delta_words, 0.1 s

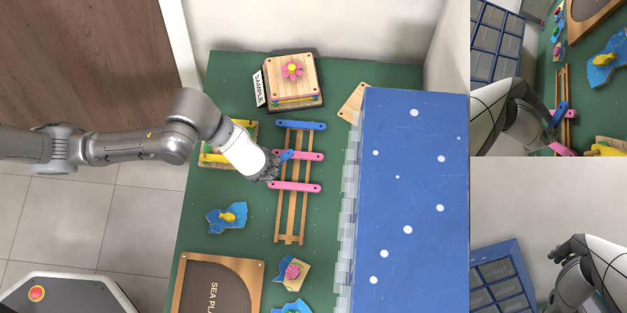R -61 951 99, 58 63 53, 76 -17 -63, 104, tips 9 -10 133, 25 112 135, 7 113 135, -11 113 131. L -20 1279 573, 47 83 31, -56 1 83, 3, tips 16 -38 134, 17 -65 135, 7 -48 68, -11 -47 60. Base. Camera 1348, -7 90 42, 100 7 0

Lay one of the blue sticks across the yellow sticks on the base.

R right 0 tipaway 0 L left 11 away 17 ccw 10 close 3t500492498i501508498m500500501r500500500 B500500500
